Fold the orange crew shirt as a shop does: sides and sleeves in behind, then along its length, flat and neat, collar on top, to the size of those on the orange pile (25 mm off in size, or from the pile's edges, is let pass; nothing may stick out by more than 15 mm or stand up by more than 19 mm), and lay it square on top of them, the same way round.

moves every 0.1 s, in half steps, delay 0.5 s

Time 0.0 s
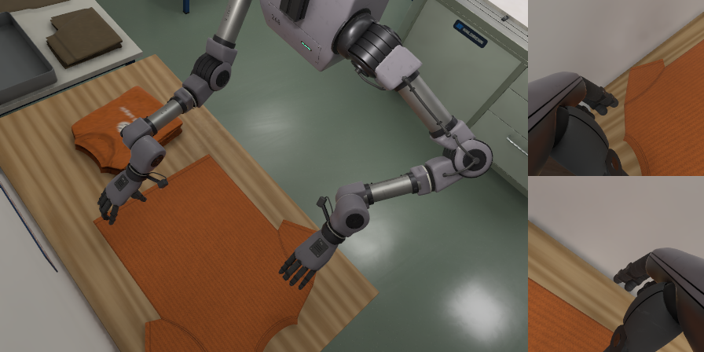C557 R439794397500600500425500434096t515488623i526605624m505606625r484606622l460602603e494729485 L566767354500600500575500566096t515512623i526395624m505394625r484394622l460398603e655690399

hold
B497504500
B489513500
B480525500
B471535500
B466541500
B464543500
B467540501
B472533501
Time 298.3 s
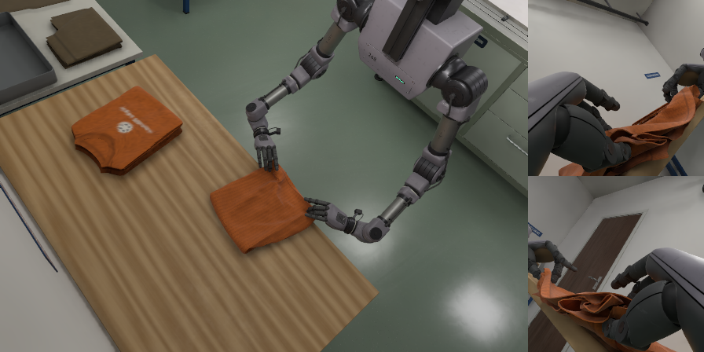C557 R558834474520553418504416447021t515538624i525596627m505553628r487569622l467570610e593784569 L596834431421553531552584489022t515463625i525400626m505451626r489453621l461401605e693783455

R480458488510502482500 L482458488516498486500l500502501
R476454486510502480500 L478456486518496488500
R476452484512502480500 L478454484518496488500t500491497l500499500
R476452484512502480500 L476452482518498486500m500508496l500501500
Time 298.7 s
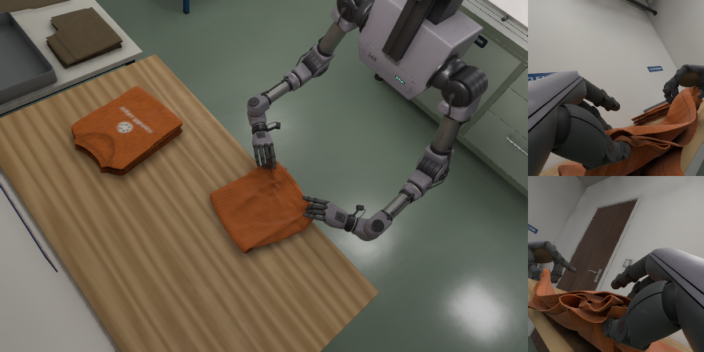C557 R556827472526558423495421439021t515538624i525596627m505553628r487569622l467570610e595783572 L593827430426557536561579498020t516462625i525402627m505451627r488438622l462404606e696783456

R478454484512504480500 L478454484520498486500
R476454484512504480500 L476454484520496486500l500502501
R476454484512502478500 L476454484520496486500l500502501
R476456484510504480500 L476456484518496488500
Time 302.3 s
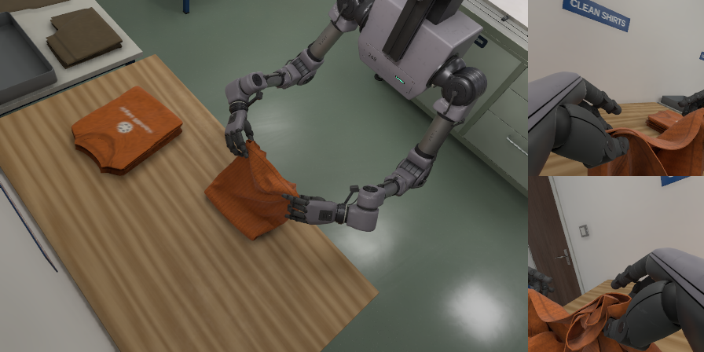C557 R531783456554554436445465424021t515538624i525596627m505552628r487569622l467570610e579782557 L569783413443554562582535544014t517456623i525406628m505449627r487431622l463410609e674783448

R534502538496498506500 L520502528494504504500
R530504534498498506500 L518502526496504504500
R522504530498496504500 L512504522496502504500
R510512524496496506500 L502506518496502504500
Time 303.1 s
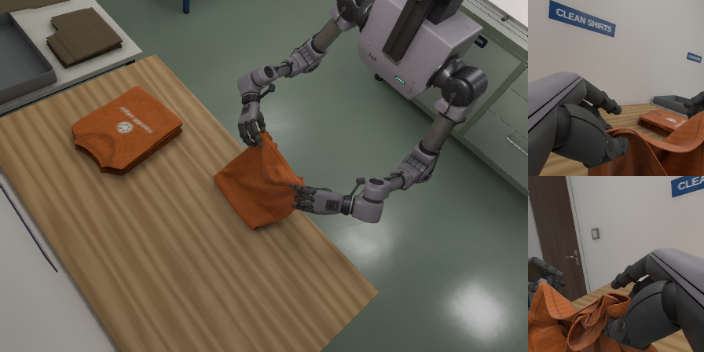C557 R543784470552556436451458424021t515538624i525596627m505552628r487569622l467570610e586781576 L576784423443556560582543538014t517456623i525406628m505449627r487431622l463410609e682784456

R492550538490496522500 L480522528492502506500
R492550540490494520500 L480522530492502506500
R492552540490494522500 L480524530492504504500
R492548536490494520500 L482522526492502504500
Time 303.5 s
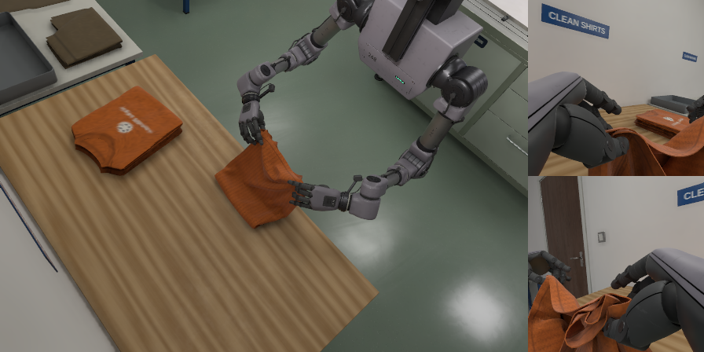C557 R542791476548557434459448425021t516538624i525596627m505552628r487569622l467570610e584778584 L573788428442557559581547535014t517456623i525406628m505449627r487431622l463410609e679785462

R492546534490494518500 L484518524492502504500
R494538530492496516500 L486516522494502504500
R494530524494498514500 L488514518494502504500
R498516512496498508500 L494508510
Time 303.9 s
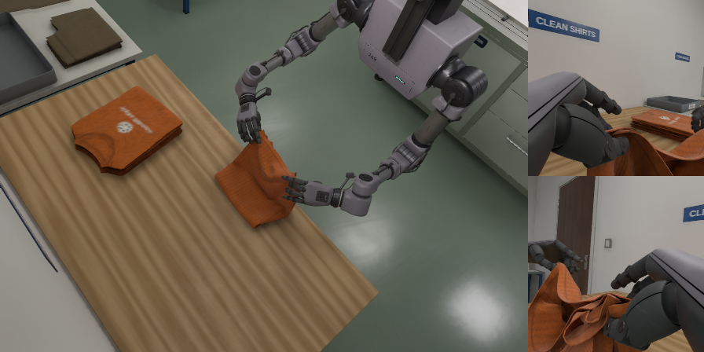C557 R541802484541560431471437428021t516538624i525596627m505552628r487569622l467570610e581774591 L569793435441558556580552530014t517456623i525406628m505449627r487431622l463410609e674786470

hold
hold
R498500500502500500500
hold
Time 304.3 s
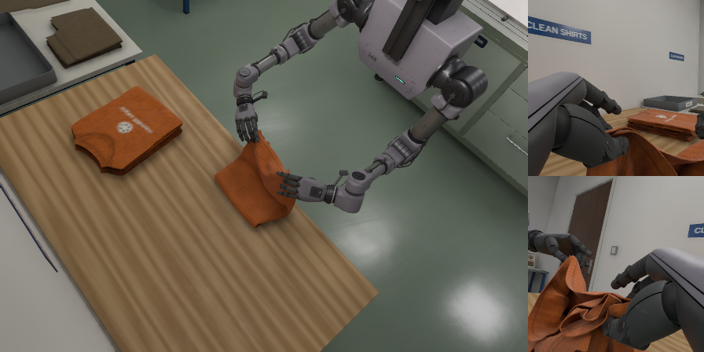C557 R539810490536560428480430432020t516539624i525596627m505552628r487569622l467570610e580773592 L566796439440559554579556527014t517456623i525406628m505449627r487431622l463410609e671785474

hold
hold
hold
hold
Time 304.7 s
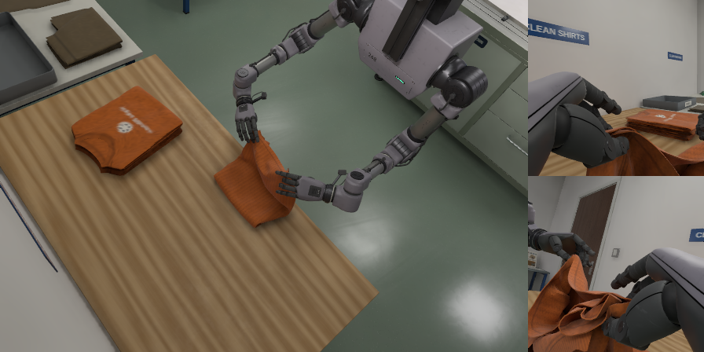C557 R539812491535560428482429432020t516539624i525596627m505552628r487569622l467570610e579773592 L566797440440559554579556526014t517456623i525406628m505449627r487431622l463410609e670785475

hold
hold
hold
hold
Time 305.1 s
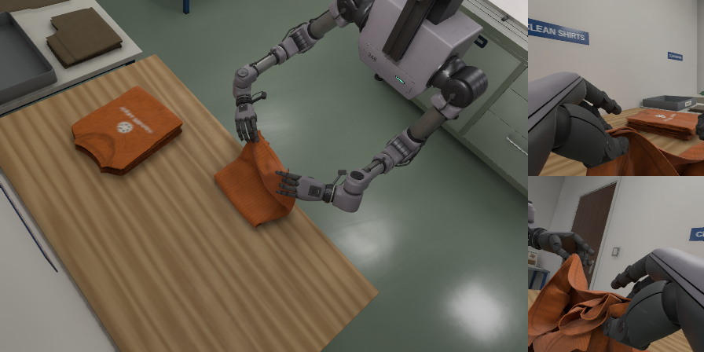C557 R539812491535560428482429432020t516539624i525596627m505552628r487569622l467570610e579773592 L566797440440559554579556526014t517456623i525406628m505449627r487431622l463410609e670785475

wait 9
B501498500
B506489500
B513475500
B519464500
B521462500
B518467500
B511479500
hold
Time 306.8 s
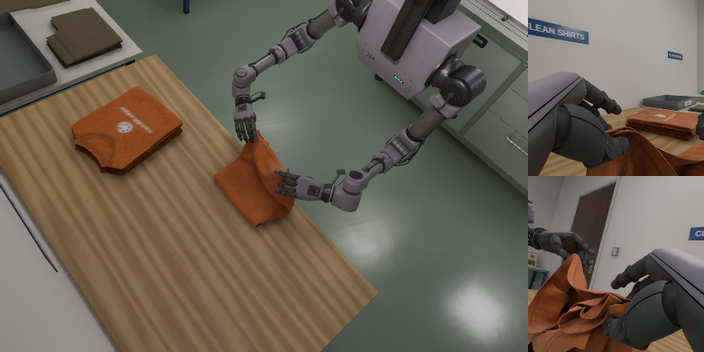C557 R535812492535560428482429432020t516539624i525596627m505552628r487569622l467570610e574773594 L561797441440559554579556526014t517456623i525406628m505449627r487431621l463410609e665785477

hold
hold
hold
hold
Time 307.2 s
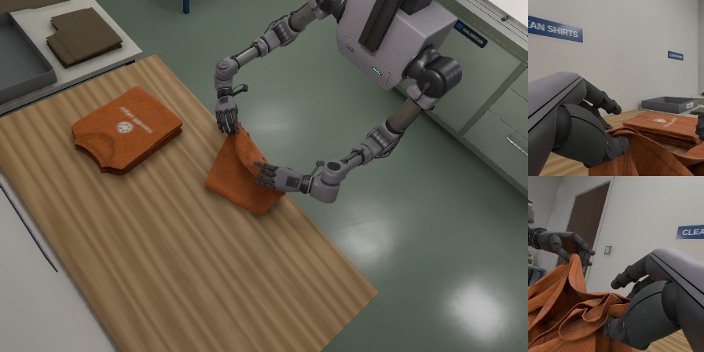C557 R518811499535560428483429432020t516539624i525596627m505552628r487569622l467570610e559773600 L545796447440559554578556526014t517456623i525406628m505449627r487431622l463410609e650785483

hold
hold
hold
hold
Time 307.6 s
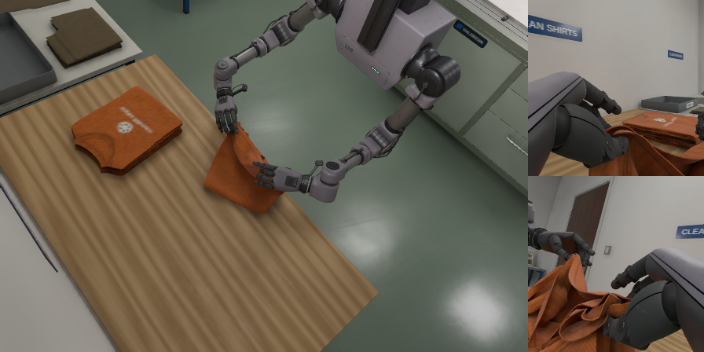C557 R519812498535560428482429432020t516539624i525596627m505552628r487569622l467570610e560773599 L546797447440559554579556526014t517456623i525406628m505449627r487431622l463410609e651785483

hold
hold
hold
hold
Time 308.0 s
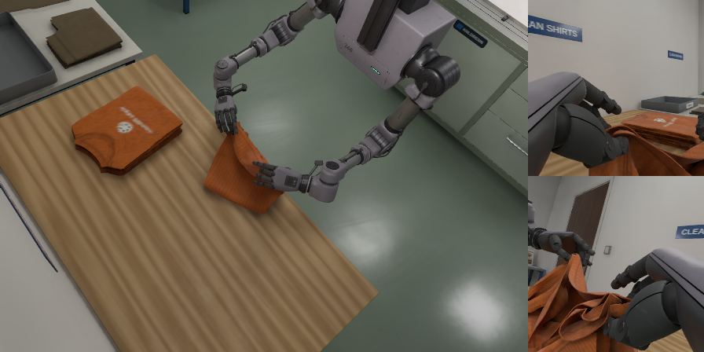C557 R519812498535560428482429432020t516539624i525596627m505552628r487569622l467570610e560773599 L546797447440559554579556526014t517456623i525406628m505449627r487431622l463410609e651785483

hold
hold
hold
hold
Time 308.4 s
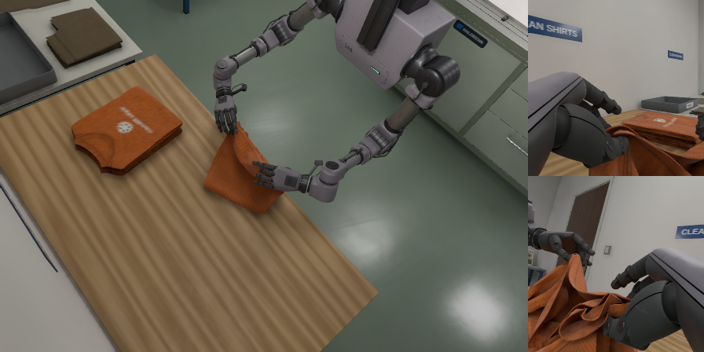C557 R519812498535560428482429432020t516539624i525596627m505552628r487569622l467570610e560773599 L546797447440559554579556526014t517456623i525406628m505449627r487431622l463410609e651785483

hold
R506512506496500504500 L502504504
R512526512494500510500 L504508508
R518534518492500512500 L506512512
R522540522490500514500 L506514514498500502500
R522544524488500516500 L506516516
R524548524486498518500 L506516516
R524548524488498518500 L506514516
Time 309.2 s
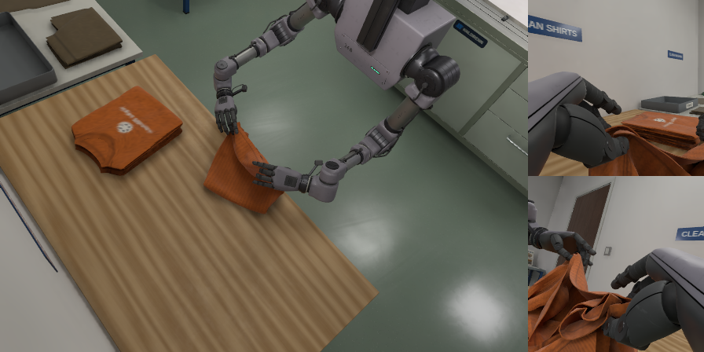C557 R520814499533560427485427434020t516539624i525596627m505552628r487569622l467570610e561773599 L546797448440559554579556526014t517456623i525406628m505449627r487431622l463410609e651785483

R522548524488500518500 L508516516498502500500
R522546522488500516500 L508516516
R520542520490498514500 L506514514
R518536518492498512500 L504512512498500502500
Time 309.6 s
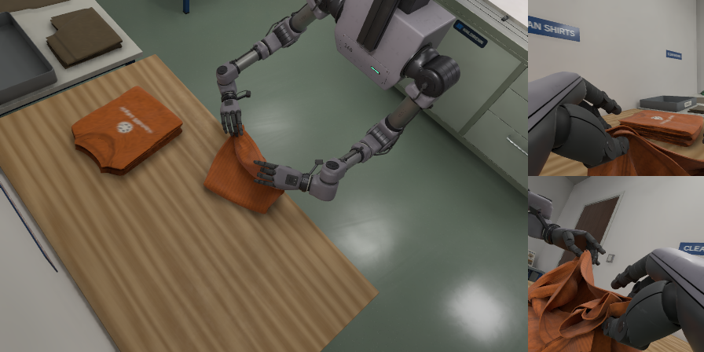C557 R525824504526556422494420441020t517539623i525596627m505552628r487569622l467570610e564775598 L548801451439559553578557525014t517456623i525406628m505449627r487431622l463410609e653785487

R514530516492498510500 L504510510
R508518508496500506500
hold
hold
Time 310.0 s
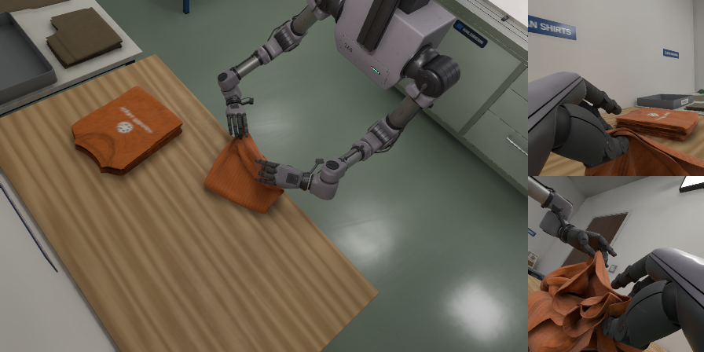C557 R529832508520552417504415447020t517539623i525596627m505552628r487569622l467570610e565776596 L549804454440559553578557524014t517456623i525406628m505449627r487431622l463410609e654785489

hold
hold
hold
R502500502 L502500500
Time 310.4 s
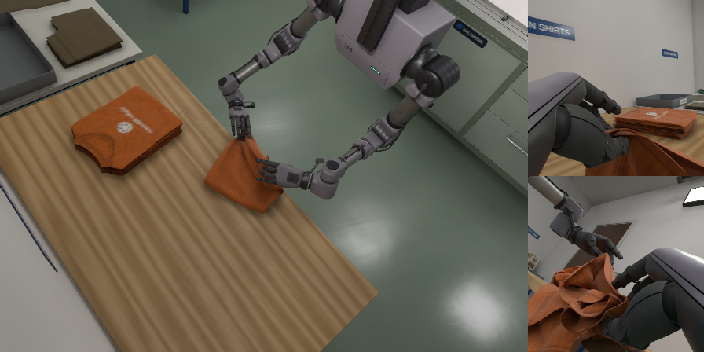C557 R531837511517550415509413451020t517539623i525596627m505552628r487569622l467570610e565778592 L550805456439559553578558524014t517456623i525406628m505449627r487431622l463410609e655785491

hold
hold
hold
hold
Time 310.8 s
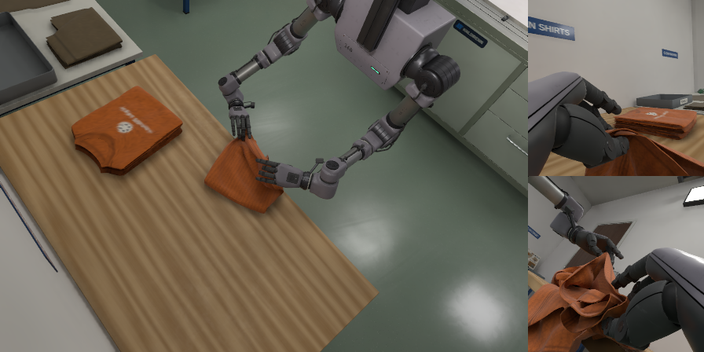C557 R531837511517550415509413451020t517539623i525596627m505552628r487569622l467570610e565778592 L550805456439559553578558524014t517456623i525406628m505449627r487431622l463410609e654785491

hold
hold
hold
hold
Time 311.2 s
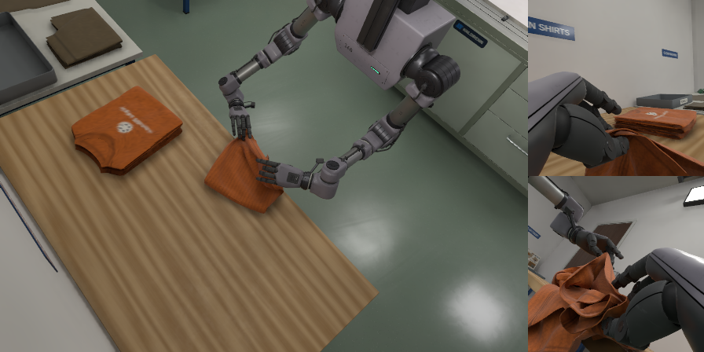C557 R531837511517550415509413451020t517539623i525596627m505552628r487569622l467570610e565778592 L550805456439559553578558524014t517456623i525406628m505449627r487431621l463410609e655785491

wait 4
R500502500t499501499i500499500m500498498r500503500l499503500
Rt498484502i500495500m500511499r499511501l498510501
Rt498470502i500494499m500527499r499516500l497513500
Rt499469500i499493498m500529498r499513500l497513499
Rt500480499m500520498r499508499
Rt500492499m500512498
Rr500502500
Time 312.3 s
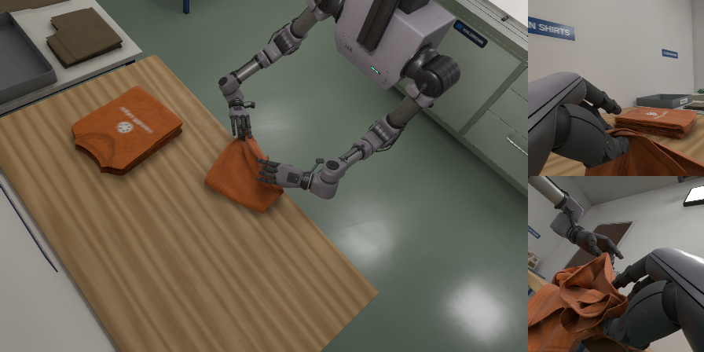C557 R531838511517550415509413451021t517539623i525595627m505554628r487570622l467572610e565778592 L550805456439559553578558524014t517456623i525406628m505449627r487431622l463410609e655785491

Rm500503500
hold
R498500498
hold
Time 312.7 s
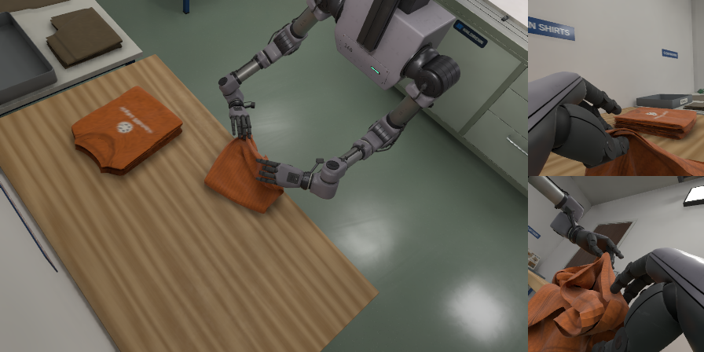C557 R531838511517550415509413451062t515508624i524587626m505582625r486586622l464586609e565778592 L550805456439559553578558524014t517456623i525406628m505449627r487431621l463410609e655785491

R500502498
R500502500
R498502500
hold
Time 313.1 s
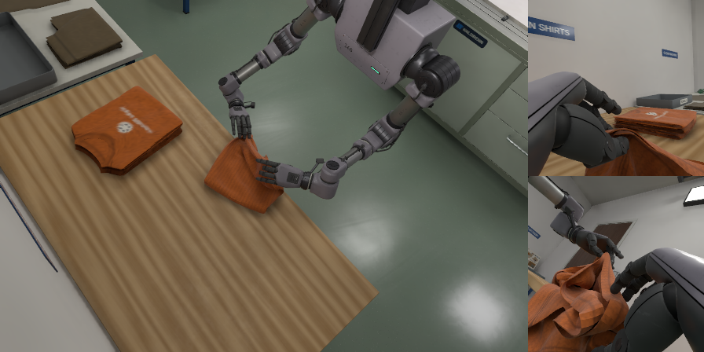C557 R531838511517550415509413451065t515507624i524587625m505587625r486587622l464587609e565778592 L550805456439559553578558524014t517456623i525406628m505449627r487431622l463410609e655785491

hold
R500502498
hold
hold
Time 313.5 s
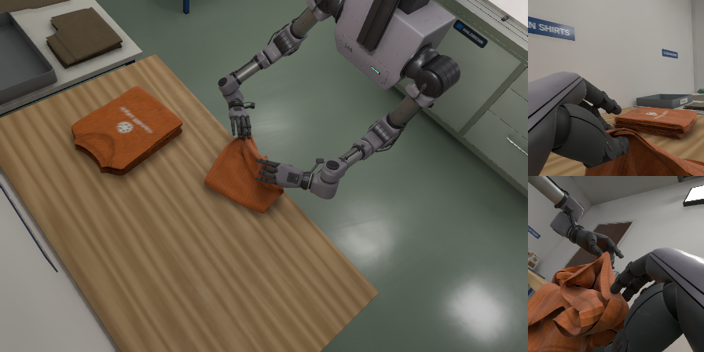C557 R531838511517550415509413451065t515507624i524587625m505587625r486587622l464587609e564778591 L550805456439559553578558524014t517456623i525406628m505449627r487431622l463410609e655785491

R498500500
R498502500
hold
hold
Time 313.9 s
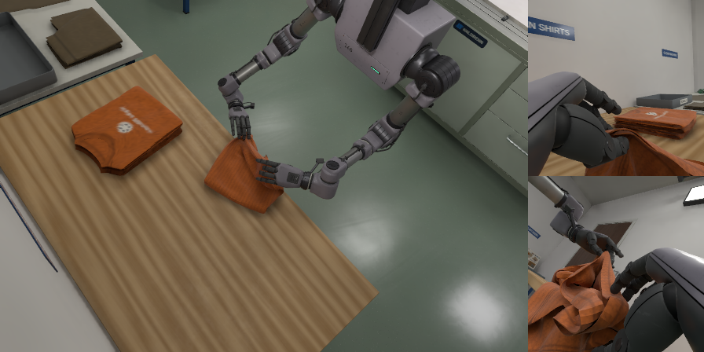C557 R531838510517550415509413451065t515507624i524587625m505587625r486587622l464587609e564778591 L550805456439559553578558524014t517456623i525406628m505449627r487431622l463410609e655785491

hold
R500500500
hold
hold
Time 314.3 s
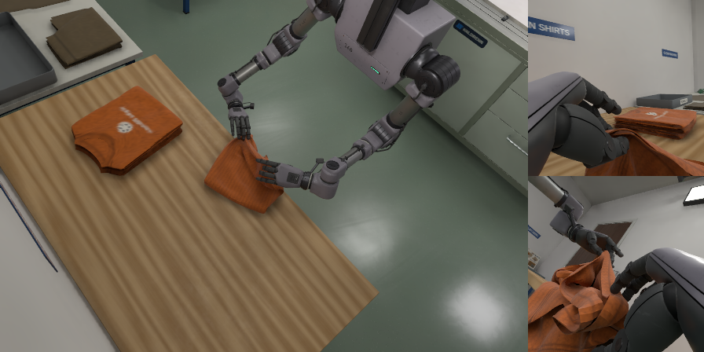C557 R531839510517550415509413451065t515507624i524587625m505587625r486587622l464587609e564778590 L550805456439559553578558524014t517456623i525406628m505449627r487431622l463410609e655785491

L498490490504498498500
L498480480508496494500
L498472472510494492500
L496468470512494492500
L496466466514494492500
L496462464516492490500
L496460462516492490500
L494458460516492490500
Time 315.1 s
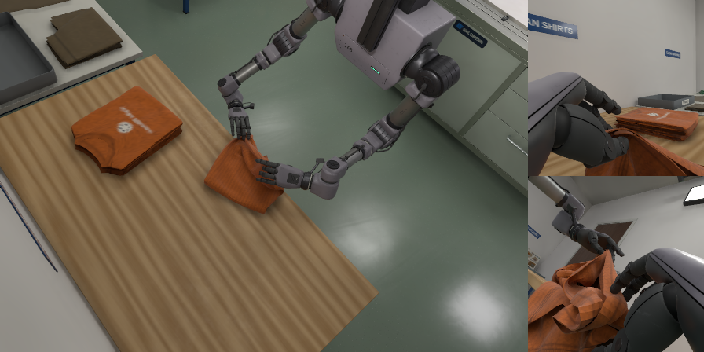C557 R531839510517550415509413451065t515507624i524587625m505587625r486587622l464587609e564778590 L550803453440559554579555527014t517456623i525406628m505449627r487431622l463410609e654785489

L494458460516492490500
L494458460516492490500
L496460462516492488500
L496462464514492490500
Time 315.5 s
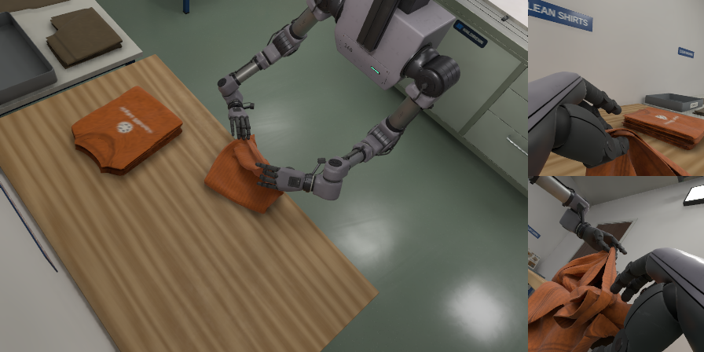C557 R531839510517550415509413451065t515507624i524587625m505587625r486587622l464587609e564778590 L549795446441557557581546537014t517456623i525406628m505449627r487431622l463410609e652785483

L496464464514492492500
L496468468512494492500
L496472474510496492500
L498478478510496494500
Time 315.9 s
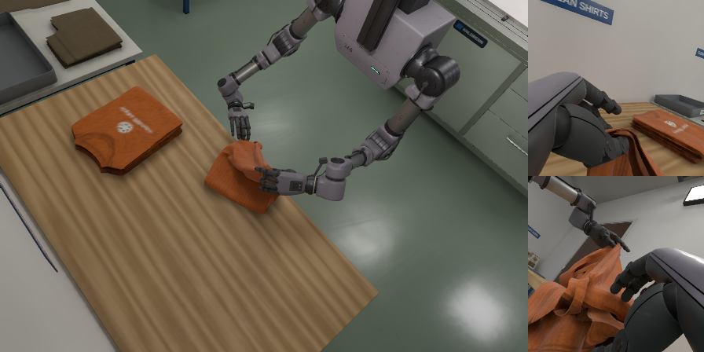C557 R531839510517550415509413451065t515507624i524587625m505587625r486587622l464587609e564778590 L548785437442554561581534547014t517456623i525406628m505449628r487431622l463410609e649785475

L500486488
hold
hold
hold
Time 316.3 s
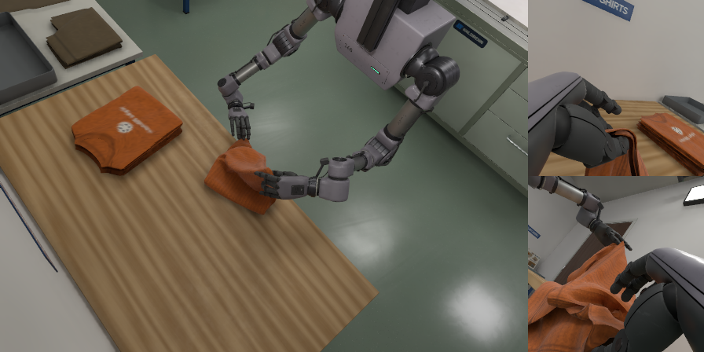C557 R531839510517550415509413451065t515507624i524587625m505587625r486587622l464587609e564778590 L547778430443552563581523554014t517456623i525406628m505449628r487431622l463410609e647784468

hold
hold
hold
hold
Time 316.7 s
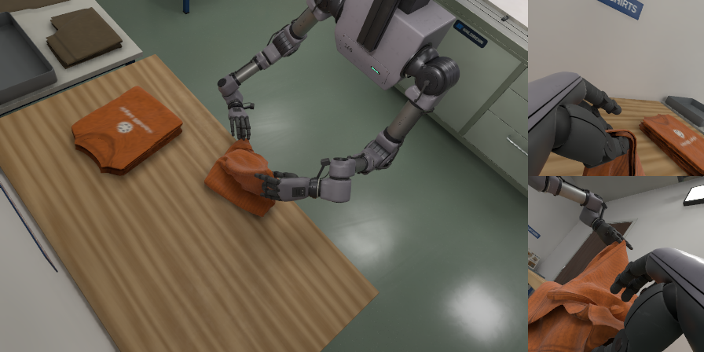C557 R531839510517550415509413451065t515507624i524587625m505587625r486587622l464587609e564778590 L547775428443551564581519556014t517456623i525406628m505449628r487431622l463410609e647784466

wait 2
R498502498 L494498492502498498500
R496502498 L490496484
R494504496 L486492478502498496500
R494506496 L484492476504496496500
R492504496 L482492474504496496500
R492504498 L482492472504496496500
R492506498 L480492470504496496500
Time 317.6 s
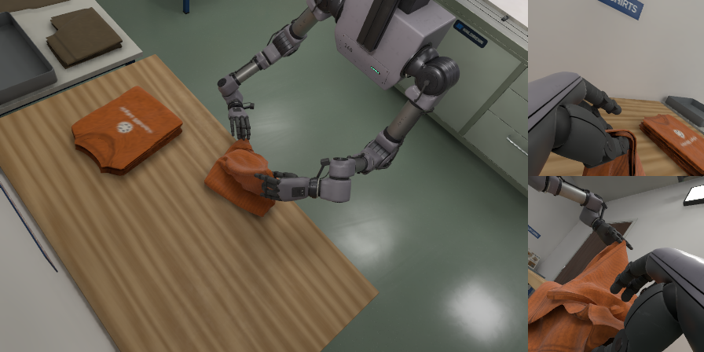C557 R530839510517550415509413451065t515507624i524587625m505587625r486587622l464587609e563778590 L546775427443551564580519557014t517456623i525406628m505449628r487431622l463410609e645783464

R494504496 L480492470504496496500
R494504496 L478490468506496494500
R496504496 L478490468506496494500
R502502494 L478490468504494496500
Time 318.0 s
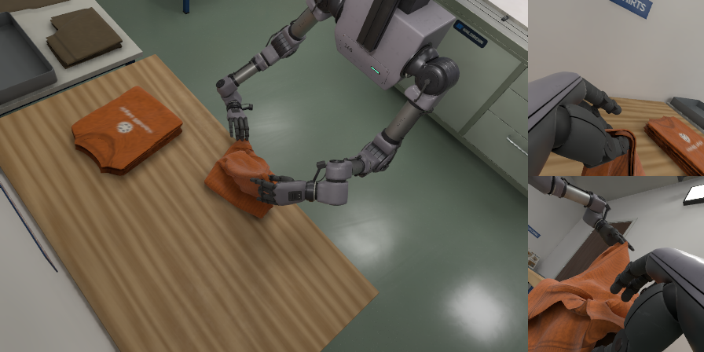C557 R529840510517550415509413451065t515507624i524587625m505587625r486587622l464587609e562778588 L542774421443551564580515559013t517456623i525406628m505449628r487431622l463410609e641782459

R508498490 L480490468504494496500
R512498486 L482490470504496496500
R512498484 L482492470504496496500
R514496484 L482492474504496496500
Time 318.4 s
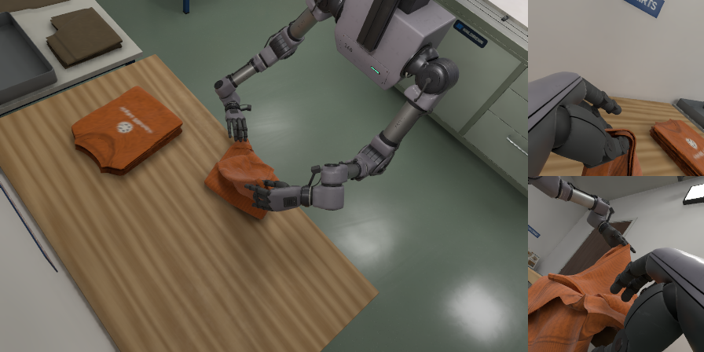C557 R528841509517550415509413451065t515507624i524587625m505587625r486587622l464587609e560779585 L537772415443550565578509561013t517456623i525406628m505449628r487431622l463410609e636779453

R514498486 L484492476504496496500
R512498486 L486494480502496496500
R510498488 L488494482502498496500
R506498494 L492496490
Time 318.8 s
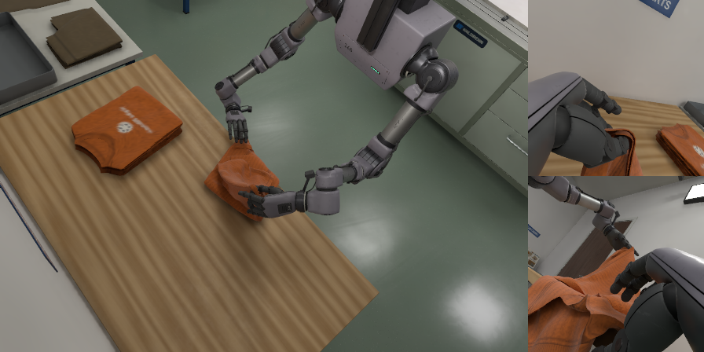C557 R529841506517550415509413451065t515507624i524587625m505587625r486587622l464587609e562779585 L533770408443550565577505564013t517456623i525406628m505449628r487431622l463410609e631775448

R502500498
hold
hold
hold
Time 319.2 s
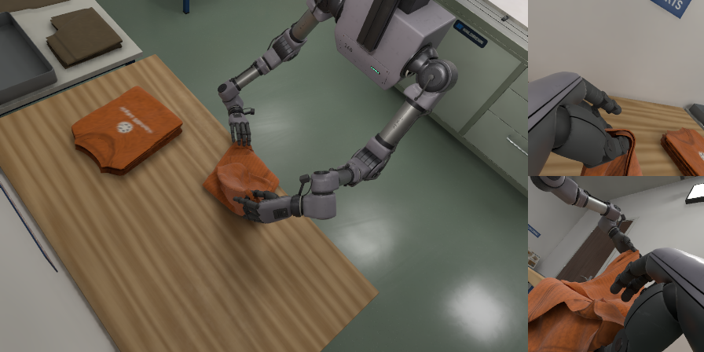C557 R532840503517550415509413451065t515507624i524587625m505587625r486587622l464587609e565780585 L530768403442550565575501566013t517456623i525406628m505449628r487431622l463410609e627772445

hold
hold
hold
hold
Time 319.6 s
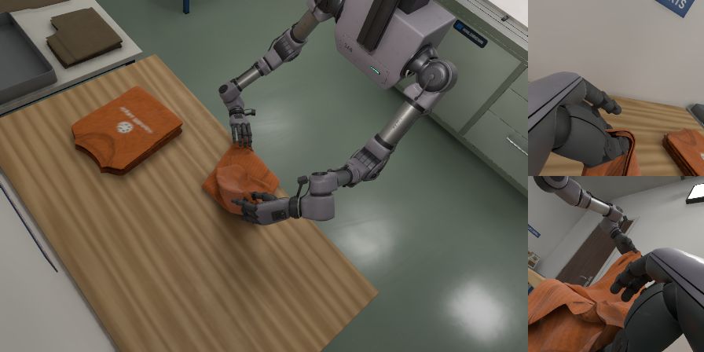C557 R532840503517550415509413451065t515507624i524587625m505587625r486587622l464587609e565780585 L529768402443550565575500566013t517456623i525406628m505449628r487431622l463410609e627772444

hold
Rt500503500i500498500m500498500r500498500l501496500
R500502502t500505500i500495500m500495500r500495500l501494500
Rt500505500m500495500l501494500
R498500502t500505500i500495500m500495500r500495500l501494500
R498498504t500504500i500495500m500495500r500495500l501494500
Rt500504500i500495500m500495500r500495500l501494500
R500496504t500504500i500495500m500495500r500495500l501494500
Rt500504500i500495500m500495500r500495500l501495500
R500496502t500504500i500495500m500495500r500495500l501495500
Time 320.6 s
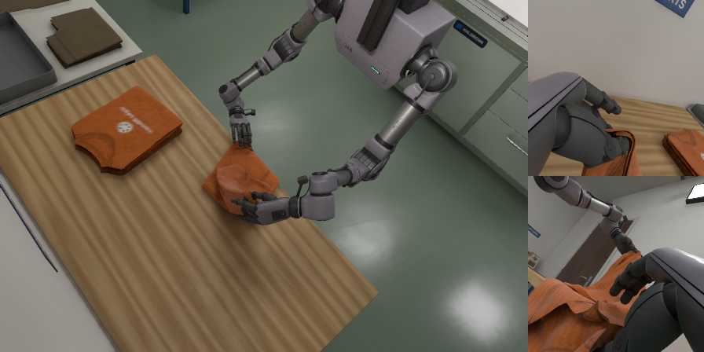C557 R532840503517550415509413451055t515512624i524582625m505582625r486582622l465579609e565780585 L529768402443550565575500566013t517456623i525406628m505449628r487431622l463410609e627772444

R498494502t500504500i500495500m500495500r500495500l501495500
R498494504t500504500i500495500m500495500r500495500l501495500
Rt500505500i500495500m500495500r500495500l501496500
R500496502t500505500i500495500m500495500r500495500l501496500
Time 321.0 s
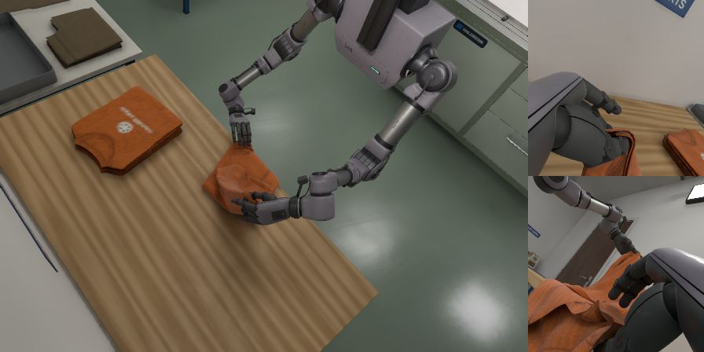C557 R532840504517550415509413451044t515516624i523576625m505575625r487576622l467572609e565780586 L529768402443550565575500566013t517456623i525406628m505449628r487431622l463410609e627772444

R500496502t500505500i500495500m500495500r500495500l501496500
R500498504t500505500i500495500m500495500r500495500l501496500
R498500504t500505500i500495500m500495500r500495500l501496500
R498502504t500505500i500495500m500495500r500495500l501496500
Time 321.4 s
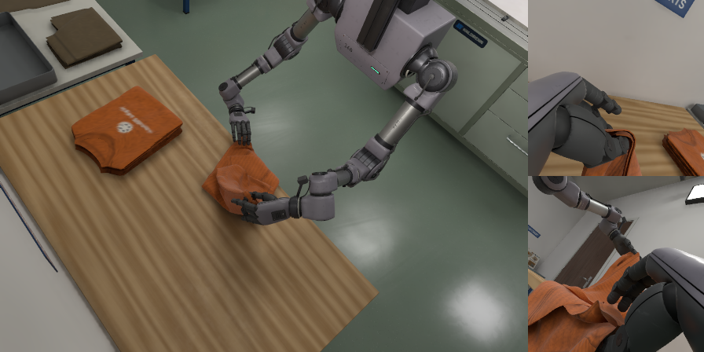C557 R532839505517550415509413451033t515521624i522569625m505569625r487570622l468566609e565779587 L529768402443550565575500566013t517456623i525406628m505449628r487431622l463410609e627772444

Rt500505500i499495500m500495500r500495500l501496500
R500504502t500505500i499495500m500495500r500495500l501496500
R500506504t500505500i499494500m500495500r500494500l501496500
R500506504t500506500i499494500m500494500r501494500l501495500
